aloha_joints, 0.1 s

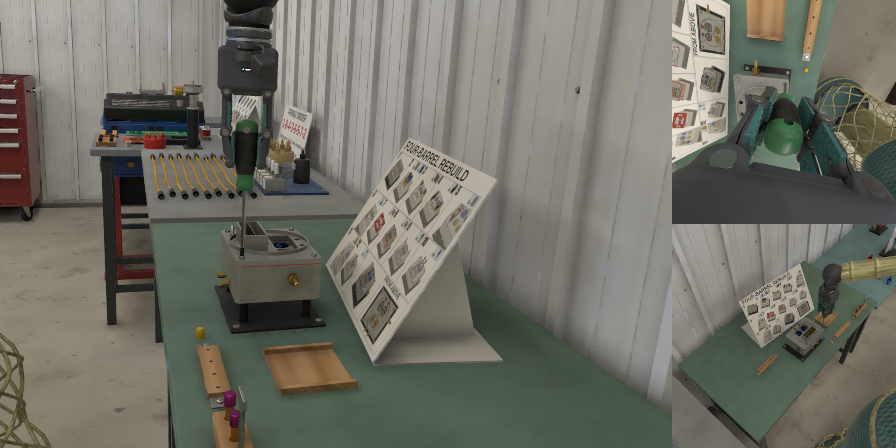R joints 130 24 62 104 -56 -74 136, 675 8 269, 0 0 -100, -94 -34 1, 31. Torso joints 587. Base. Camera 1010 -857 413, -21 94 -26, 97 24 6
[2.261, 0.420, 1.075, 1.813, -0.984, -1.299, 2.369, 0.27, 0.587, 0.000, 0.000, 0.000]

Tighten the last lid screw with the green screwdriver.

[2.318, 0.388, 0.997, 1.813, -0.931, -1.246, 2.775, 0.00, 0.587, 0.000, 0.000, 0.000]
